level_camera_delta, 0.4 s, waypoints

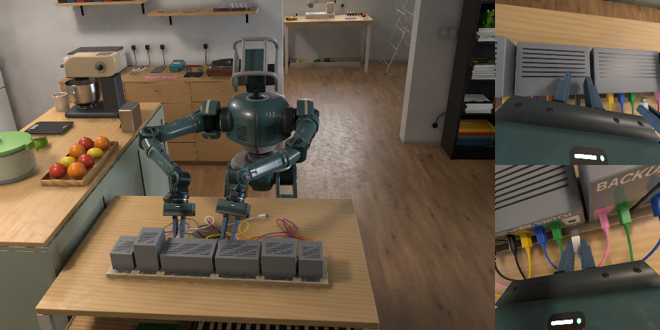R -289 959 1392, -5 85 -52, -99 3 13, 13. L -101 903 1298, -21 79 -57, -95 -3 31, 25. Base. Camera 1020, -2 44 90, 100 4 0

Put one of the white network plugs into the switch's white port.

R501503498500500500488 L499524495498501498500 B500500500
